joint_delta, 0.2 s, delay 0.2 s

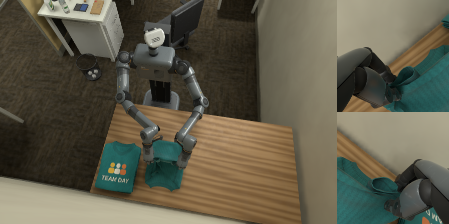R joints 74 7 -52 56 33 -70 55, 733 106 186, 5 7 -100, 99 9 6, 1, tips 17 38 123, 24 55 125, 6 56 124, -13 49 121. L joints 46 44 -22 81 48 -69 18, 735 293 182, 6 -8 -100, -99 12 -7, 0, tips 16 -35 124, 24 -51 125, 6 -52 125, -13 -48 122. Torso joints 581. Base. Camera 980 263 1557, -41 -7 -91, -16 99 0

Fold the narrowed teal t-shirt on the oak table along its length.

R497502500506498498502499t501515495i499490496m500495498r500500500 L495502502506500498502499t506462482i498522489m500512494r500501500 B501500500
